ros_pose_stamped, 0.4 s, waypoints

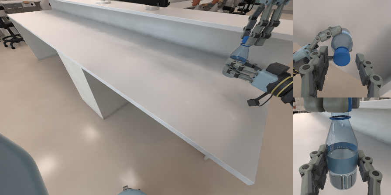R 660 82 130, 42 91 -1, 91 -42 0, 48. L 659 75 215, 0 0 -100, 82 57 0, 50. Camera 135 55 343, 54 48 -69, 66 -75 0
right_pose: {position: {x: 0.6596, y: 0.0819, z: 0.1297}, orientation: {x: -0.599, y: -0.386, z: -0.591, w: 0.379}}
right_gripper: {position: 0.0482}
left_pose: {position: {x: 0.6594, y: 0.0746, z: 0.2150}, orientation: {x: -0.465, y: -0.885, z: 0.001, w: 0.001}}
left_gripper: {position: 0.0501}

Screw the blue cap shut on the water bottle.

right_pose: {position: {x: 0.6593, y: 0.0821, z: 0.1300}, orientation: {x: -0.598, y: -0.386, z: -0.591, w: 0.379}}
right_gripper: {position: 0.0354}
left_pose: {position: {x: 0.6592, y: 0.0739, z: 0.2149}, orientation: {x: -0.333, y: -0.943, z: 0.002, w: 0.002}}
left_gripper: {position: 0.0151}
